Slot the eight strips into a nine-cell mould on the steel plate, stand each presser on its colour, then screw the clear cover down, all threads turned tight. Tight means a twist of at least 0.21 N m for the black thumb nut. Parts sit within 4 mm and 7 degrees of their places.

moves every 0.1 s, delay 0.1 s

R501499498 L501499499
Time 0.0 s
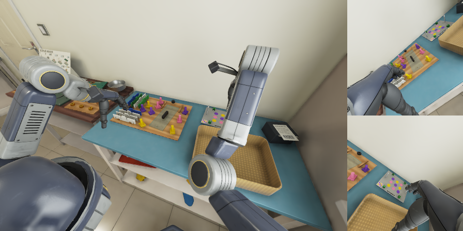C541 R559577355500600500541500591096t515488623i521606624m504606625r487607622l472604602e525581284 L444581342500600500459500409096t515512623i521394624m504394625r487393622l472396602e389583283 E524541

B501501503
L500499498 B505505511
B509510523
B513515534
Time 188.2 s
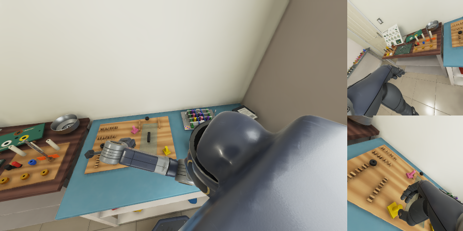C544 R439651334500600501485499599022t515528624i524566625m507566625r490540566l479539559e515632302 L376580201501600500579500438096t515512623i521394624m504394625r487393622l472396602e420582134 E448544

hold
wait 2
R502504500e502499502
R502508500
R502510500499500500500
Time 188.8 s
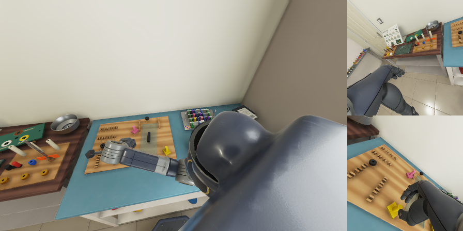C544 R439652334500600501485499599022t515528624i524566625m507566625r490540566l479539559e516632302 L376580201501600500579500438096t515512623i521394624m504394625r487393622l472396602e420582134 E448544

R502509500t500503500i500496500m500496500
R501508500t500504500i500495500m500495500
R501507500i500495500m500495500
R501504500t500503500i500495500m500495500
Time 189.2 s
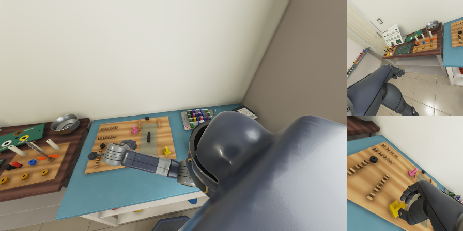C544 R439656334500600500485500599019t515530624i524564625m507564625r490540566l479539559e517632300 L376580201501600500579500438096t515512623i521394624m504394625r487393622l472396602e420582134 E448544

Rt500503500i500495500m500495500
Rt500503500i500495500m500495500
Rt500499500i500494500m499500500
R502499500t500504499i500498499m500498499
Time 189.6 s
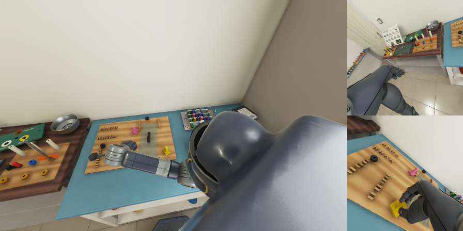C544 R439657334500600500485500599010t515532624i524558626m507558626r490540566l479539559e517633300 L376580201501600500579500438096t515512623i521394624m504394625r487393622l472396602e420582134 E448544

R502494500t501509497i499498498m500497498r500500498l500500498
R501487500m500496498r500500497l501500497
R501477501t501509498i499497499
R502468501t501507498i499496499r500500497l501501497
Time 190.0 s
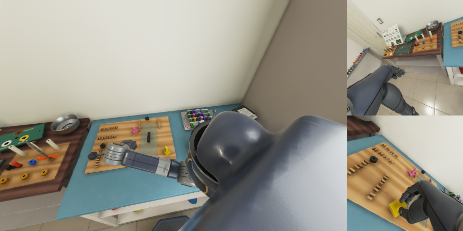C544 R439655334500600500485500599009t515534624i524557625m507557625r490540564l479539558e517632301 L376580201501600500579500438096t515512623i521394624m504394625r487393622l472396602e420582134 E448544

R507461505500498500500r500500497
R514458511500496500500t500507498l500500498
R524465520500495500500m500496498r500500497l500500498e505495514
R532475527500495500500e515498509
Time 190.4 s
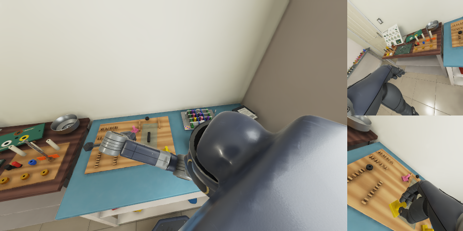C544 R442639337500600500482500598009t515534624i524557625m506557625r490540561l479540555e513630307 L376580201501600500579500438096t515512623i521394624m504394625r487393622l472396602e420582134 E448544

R538486531500496500500r500501497l500501498
R540493532500496500500t500508498i499495498m499495498l500501498
R540498533500495500500t501510497
R539499533500495500500t501511497i499494498m500494498r499501499l500501499
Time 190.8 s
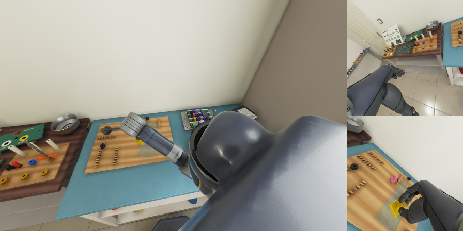C544 R457631349500600500475500597008t515534624i524557625m506557625r491541558l479541552e521630307 L376580201501600500579500438096t515512623i521394624m504394625r487393622l472396602e420582134 E448544

R540500533501495499500r499501499
R540500533501495499500
R540500533500496500500r500501499e515499501
R540499533500496500500
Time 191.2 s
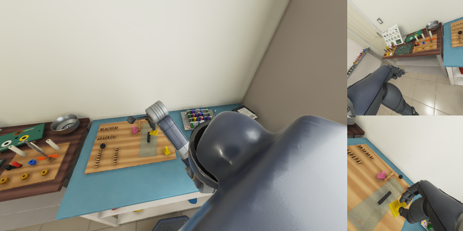C544 R475631364501600500468500595008t515534624i524557625m507557625r490542557l478542551e528632303 L376580201501600500579500438096t515512623i521394624m504394625r487393622l472396602e419582134 E448544

R540499533501495500500
R540500533501495500500
R540500533500496500500
R539499533500496500500
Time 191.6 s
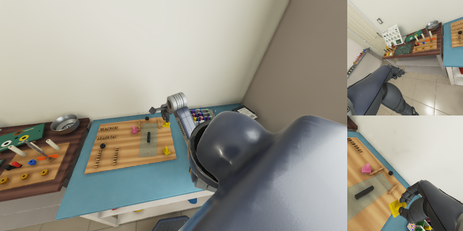C544 R492631379501600500461500592008t515534624i524557625m507557625r490543556l478542551e534630305 L376580201501600500579500438096t515512623i521394624m504394625r487393622l472396602e419582134 E448544

R539500532500495500500
R540500532501495500500e518488516
R540499532501496500500
R540499533500496500500
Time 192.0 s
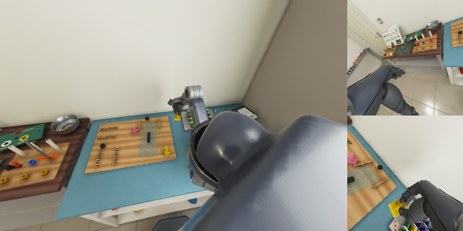C544 R507631392500600500455500589008t515534624i524557625m507557625r490543556l478542551e540626312 L376580201501600500579500438096t515512623i521394624m504394625r487393622l472396602e419582134 E448544

R539499533500495500500
R539499532501495500500
R539500532501496500500
R539502532501496500500
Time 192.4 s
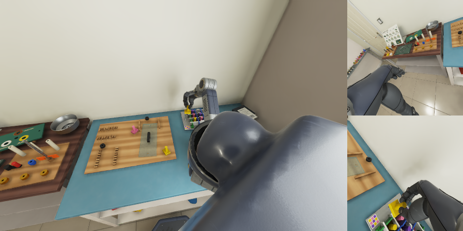C544 R527631408500600500448500585008t515534624i524557625m507557625r490543556l478542551e547617321 L376579201500600500579500438096t515512623i521394624m504394625r487393622l472396602e419582134 E448544

R539506531501496500500
R537512529500496500500
R528519522500496499500
R517524514501497499500
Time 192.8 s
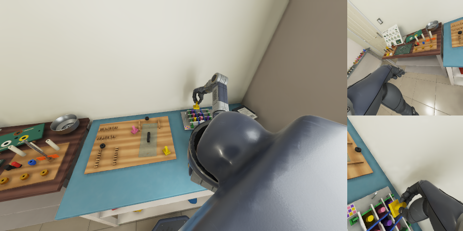C544 R541633421500600500443500582008t515534624i524557625m507557625r490543556l478542551e552606331 L376579201500600500579500438096t515512623i521394624m504394625r487393622l472396602e419582134 E448544

R508522507
R503515501
R501507499t501509498i499496499
R500502499500500500500t501507498i499497499m499495498
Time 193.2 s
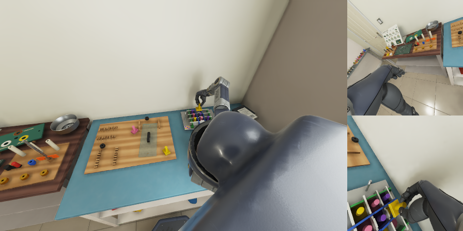C544 R548643427501600500440500580008t515534624i524557625m507557625r490543556l478542551e552603333 L376579201500600500579500438096t515512623i521394624m504394625r487393622l472396602e419582134 E448544

hold
R500499499m499496498
hold
hold
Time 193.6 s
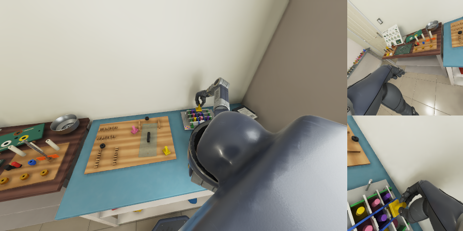C544 R548644427501600500440500580008t516534624i524557625m506557625r490543556l478542551e551603333 L376579201500600500579500438096t515512623i521394624m504394625r487393622l472396602e419582134 E448544

R500499498
R500499497
hold
hold
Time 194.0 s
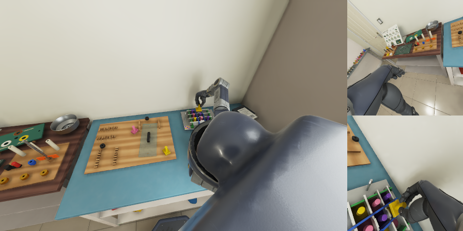C544 R548644426501600501440500580008t516534624i524557625m506557625r490543556l478542551e551603333 L376579201500600500579500438096t515512623i521394624m504394625r487393622l472396602e419582134 E448544

R500499499
hold
R500500499500497500500
R501502499501491500500t499507498
R501503499501490500500
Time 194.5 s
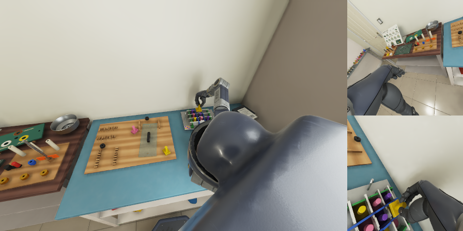C544 R548644426501600500437500578008t516534624i524557625m506557625r490543556l478542551e551603333 L376579201500600500579500438096t515512623i521394624m504394625r487393622l472396602e419582134 E448544

R501503500
R501504499
R500505499
R500506499
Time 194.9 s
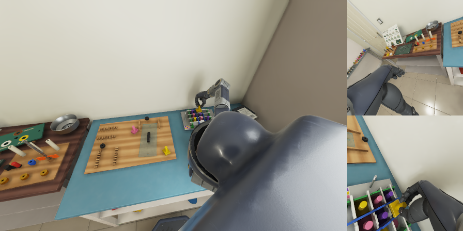C544 R548646426501600501432500573008t515534624i524557625m506557625r490543556l478542551e551601335 L376579201500600500579500438096t515512623i521394624m504394625r487393622l472396602e419582134 E448544

R500506499
R501504499
hold
R500499499
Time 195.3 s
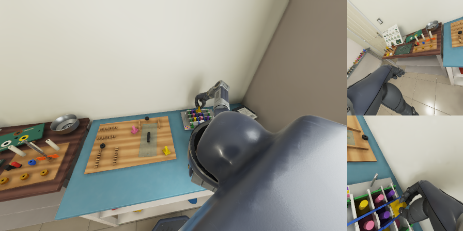C544 R548649426501600501432500573008t515534624i524557625m506557625r490543556l478542551e551601334 L376579201500600500579500438096t515512623i521394624m504394625r487393622l472396602e419582134 E448544

R500499499
hold
R500502499
R500506499
R500511499
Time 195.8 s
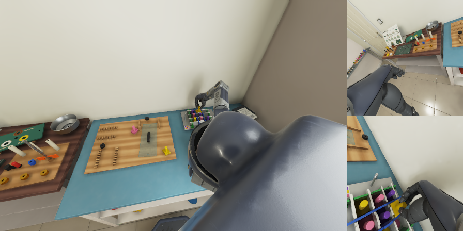C544 R548650426501600501432500573008t515534624i524557625m506557625r490543556l478542551e551601334 L376579201500600500579500438096t515512623i521394624m504394625r487393622l472396602e419582134 E448544

R501513499
R501512499t500504499i500498499m500498499
R500509499t501500500i500499500m500499500
R500505499t500498500i500502500m500501500
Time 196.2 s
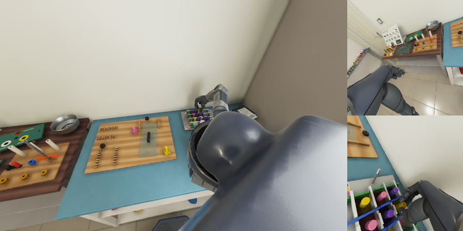C544 R548655426501600501432500574009t515533624i524557625m506557625r490543556l478542551e550602335 L376579201500600500579500438096t515512623i521394624m504394625r487393622l472396602e419582134 E448544

Rt500497500i500503500m500503500
Rt500497500i500504500m500504500
Rm500504500
R500496499t500497500
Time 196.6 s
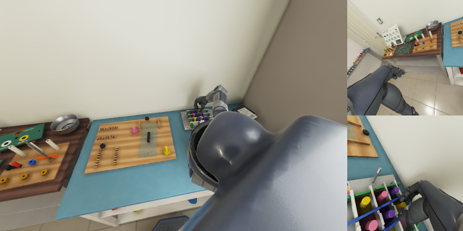C544 R548656426501600501432500573014t515531624i524561625m506559625r490543556l478542551e550602335 L376579201500600500579500438096t515512623i521394624m504394625r487393622l472396602e419582134 E448544

R500488499m500503501
R498481495500497500500t500499500i500502500m500503501r500499501l500499501e506500497
R492476487500491500500t500501500m500502500r500497503l500500503
R486480479500486500500t500499500i500504500m500504500r500498506l500498505
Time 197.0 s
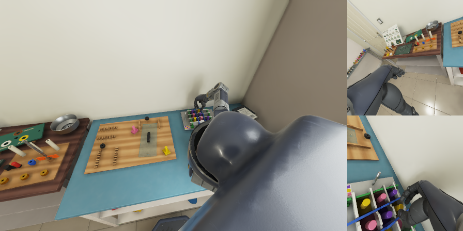C544 R548652425501600501431500572018t515529624i524562625m506562625r490542556l478542551e551602334 L376579201500600500579500438096t515512623i521394624m504394625r487393622l472396602e419582134 E448544

R481487473500483500500l500499503
R478493469500482500500r500500503l501498504
R478496469500482500500r500500502
R478498469499482500500r500500502l501499503
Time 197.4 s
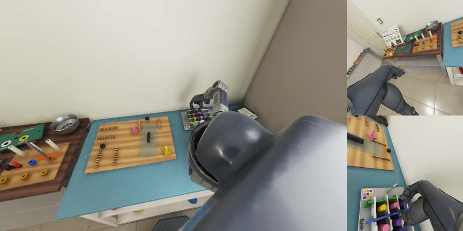C544 R539645413501600502414500551023t515528624i524566625m506566625r490540562l478539557e552608329 L376579201500600500579500438096t515512623i521394624m504394625r487393622l472396602e419582134 E448544

R478499468499481500500r500500502
R478500468499481501500r500500502
R478500469499482501500r500500502l500500501
R478499469499482500500e498509491
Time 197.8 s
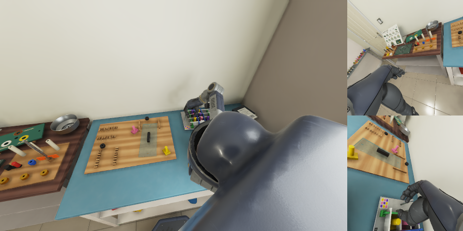C544 R529645400500600502403500525023t515528624i524566625m506566625r490540565l479539559e550614324 L376579201500600500579500438096t515512623i521394624m504394625r487393622l472396602e419582134 E448544

R478500469499481500500e498508491
R478500469499481501500e496508491
R478499469500482501500
R478499469500482500500
